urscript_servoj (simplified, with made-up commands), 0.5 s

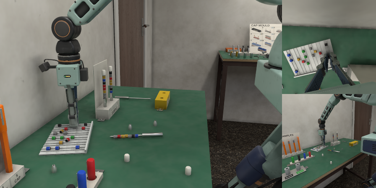R joints 1 60 4 71 -5 49 -12, 647 11 26, 1 0 -100, 27 -96 1, 8. Torso joints 345. Base. Camera 298 717 340, 18 -94 -29, -98 -18 0
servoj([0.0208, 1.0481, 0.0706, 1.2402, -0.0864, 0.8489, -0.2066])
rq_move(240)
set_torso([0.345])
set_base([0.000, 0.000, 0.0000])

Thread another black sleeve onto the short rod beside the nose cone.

servoj([0.0217, 1.0162, 0.0719, 1.2648, -0.0849, 0.8562, -0.2060])
rq_move(255)
set_base([0.000, 0.000, -0.0003])
